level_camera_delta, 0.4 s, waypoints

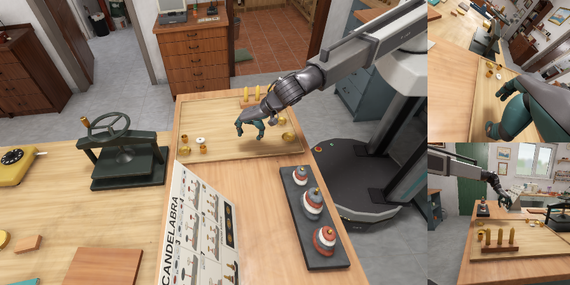R 75 610 612, 0 100 -1, -90 0 45, 54, tips 15 13 122, 23 82 123, 6 82 123, -9 32 78, -18 32 70. Base. Camera 1532, -7 72 69, 100 9 0

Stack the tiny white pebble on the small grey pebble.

R413539635501548500501t500499500i500500500m500501500r500500499l500500500 B500500500
